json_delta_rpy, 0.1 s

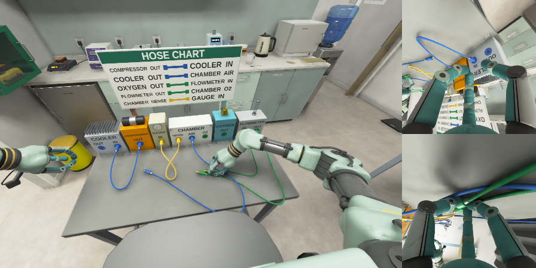R 455 -118 868, -8 59 -80, -99 3 13, 7, tips 0 -25 146, 3 2 147, -6 0 149. L 498 431 1028, 52 -29 -80, 33 94 -12, 18, tips 0 34 147, 8 -4 147, -8 -4 147. Base. Camera 106 -11 1485, 70 -11 -70, -15 -99 0

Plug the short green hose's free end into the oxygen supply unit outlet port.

{"right": {"position": {"x": 1.1, "y": -0.8, "z": 8.2}, "rotation": {"roll": 0.0, "pitch": 0.0, "yaw": -1.5}, "grip": 0.30}, "left": {"grip": 0.12}}
